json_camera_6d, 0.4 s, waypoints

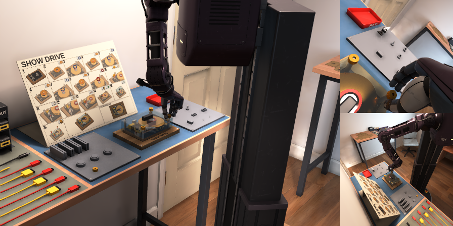R -3 4 1629, -6 91 42, 59 -31 75, 21, tips 12 23 105, 20 56 105, 6 57 106, -8 33 55, -18 33 50. Base. Camera 754, 6 -91 -41
{"arm": {"position": [-0.003, 0.004, 1.629], "rotation": [-0.805, -0.290, 0.517, 0.590, -0.307, 0.747], "gripper": 0.021, "thumb": [0.012, 0.023, 0.105], "index": [0.020, 0.056, 0.105], "middle": [0.006, 0.057, 0.106], "ring": [-0.008, 0.033, 0.055], "little": [-0.018, 0.033, 0.050]}, "base": [0.000, 0.000, 0.000]}

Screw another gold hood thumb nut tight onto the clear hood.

{"arm": {"position": [-0.002, 0.004, 1.628], "rotation": [-0.804, -0.290, 0.520, 0.593, -0.307, 0.745], "gripper": 0.009, "thumb": [0.012, 0.030, 0.105], "index": [0.020, 0.050, 0.105], "middle": [0.006, 0.050, 0.106], "ring": [-0.008, 0.034, 0.055], "little": [-0.018, 0.033, 0.050]}, "base": [0.000, 0.000, 0.000]}
